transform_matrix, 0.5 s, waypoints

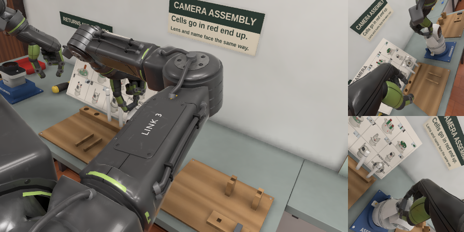R 427 175 198, 5 -21 -98, 98 21 1, 14, tips 16 27 124, 16 67 125, 6 45 62, -10 43 56, -22 42 51. L 314 407 236, 0 1 -100, -92 39 0, 15, tips 15 -26 124, 15 -68 126, 6 -43 74, -10 -40 66, -21 -39 60. Base. Camera 26 -361 608, 61 56 -55, 71 -70 7
right matrix: -0.203 0.978 0.052 0.427 0.955 0.209 -0.210 0.175 -0.217 0.007 -0.976 0.198; gripper: 0.014; thumb: 0.016 0.027 0.124; index: 0.016 0.067 0.125; middle: 0.006 0.045 0.062; ring: -0.010 0.043 0.056; little: -0.022 0.042 0.051
left matrix: -0.387 -0.922 -0.001 0.314 -0.922 0.387 0.007 0.407 -0.006 0.004 -1.000 0.236; gripper: 0.015; thumb: 0.015 -0.026 0.124; index: 0.015 -0.068 0.126; middle: 0.006 -0.043 0.074; ring: -0.010 -0.040 0.066; little: -0.021 -0.039 0.060
base: 0.000 0.000 0.000

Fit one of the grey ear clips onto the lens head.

right matrix: -0.205 0.978 0.045 0.427 0.956 0.210 -0.207 0.175 -0.212 0.001 -0.977 0.194; gripper: 0.000; thumb: 0.017 0.039 0.121; index: 0.017 0.056 0.122; middle: 0.007 0.044 0.063; ring: -0.011 0.043 0.055; little: -0.022 0.042 0.050
left matrix: -0.387 -0.922 -0.001 0.313 -0.922 0.387 0.006 0.407 -0.005 0.004 -1.000 0.236; index: 0.015 -0.068 0.125; middle: 0.006 -0.044 0.075
